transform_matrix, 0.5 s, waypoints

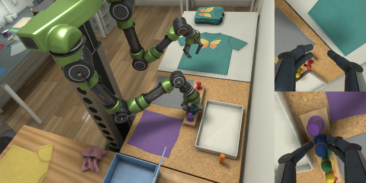R 479 8 62, 0 0 -100, -99 17 0, 31, tips 0 -25 145, 12 23 147, -12 24 147. L 411 341 182, 0 0 -100, 74 67 0, 34, tips 0 26 145, 12 -25 147, -12 -25 147. Camera 664 -714 1096, -39 56 -73, 91 37 -20
right matrix: -0.172 -0.985 0.000 0.479 -0.985 0.172 -0.003 0.008 0.002 -0.001 -1.000 0.062; gripper: 0.031; thumb: 0.000 -0.025 0.145; index: 0.012 0.023 0.147; middle: -0.012 0.024 0.147
left matrix: -0.667 0.745 -0.002 0.411 0.745 0.667 0.002 0.341 0.003 0.000 -1.000 0.182; gripper: 0.034; thumb: 0.000 0.026 0.145; index: 0.012 -0.025 0.147; middle: -0.012 -0.025 0.147

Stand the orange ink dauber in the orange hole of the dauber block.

right matrix: -0.172 -0.985 0.000 0.482 -0.985 0.172 -0.002 0.004 0.002 0.000 -1.000 0.109; gripper: 0.034; thumb: 0.000 -0.026 0.145; index: 0.012 0.025 0.146; middle: -0.012 0.026 0.147
left gripper: 0.035; thumb: 0.000 0.027 0.145; index: 0.012 -0.026 0.147
